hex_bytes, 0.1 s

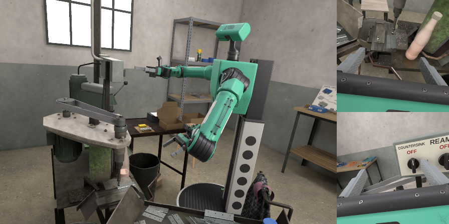R -164 117 1371, -77 -10 -62, -63 3 78, 110. L 52 540 1106, -81 48 -34, -40 -1 92, 110. Base. Camera 836, 3 27 96, 100 -9 0

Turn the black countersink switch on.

7CE8677D37787C27D10007FD8047FF800800800000800800800
